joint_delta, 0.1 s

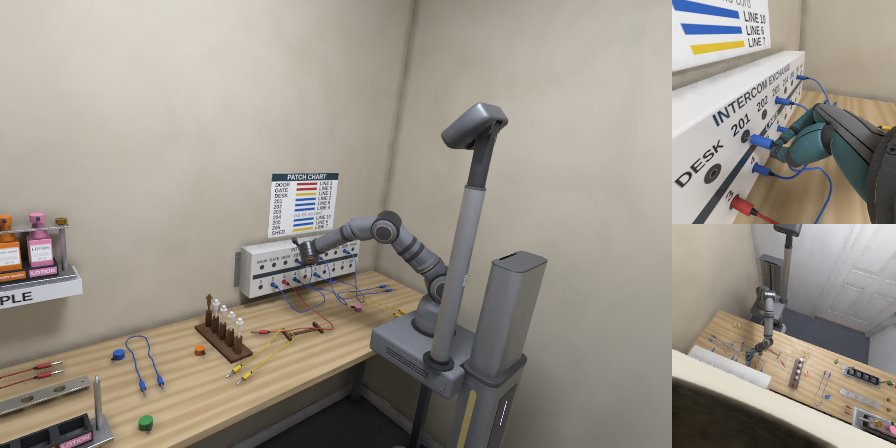R joints -43 45 -19 83 126 -53 -10, 615 123 186, 71 0 -71, 0 -100 0, 0, tips 13 32 104, 14 44 106, 5 36 60. Torso joints 578. Base. Camera -510 1081 777, 69 -68 -26, -68 -73 11

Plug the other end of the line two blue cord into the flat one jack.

R513516505471506497485500t502518493i504480491m500500498 B500500500
